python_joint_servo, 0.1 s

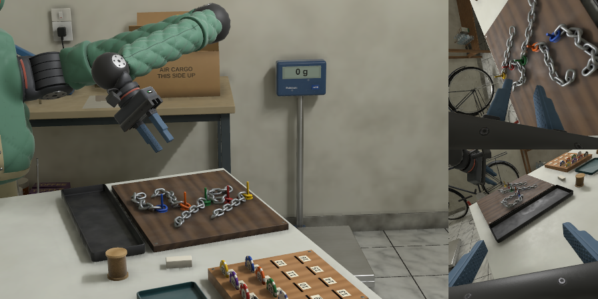R joints 49 43 -26 128 -102 65 9, 687 -110 186, 46 80 -39, 85 -52 -7, 110. L joints 120 51 -113 114 -115 87 7, 812 318 136, 54 37 -75, -62 -44 -66, 32. Torso joints 444. Camera 2372 -289 617, -86 42 -29, 45 89 -2
right.servo_j([0.860, 0.757, -0.458, 2.240, -1.785, 1.138, 0.160])
right.gripper.move(0.110)
left.servo_j([2.086, 0.892, -1.976, 1.985, -2.002, 1.511, 0.122])
left.gripper.move(0.032)
torso.move(0.444)

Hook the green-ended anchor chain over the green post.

left.servo_j([2.103, 0.896, -1.969, 2.018, -1.981, 1.538, 0.138])
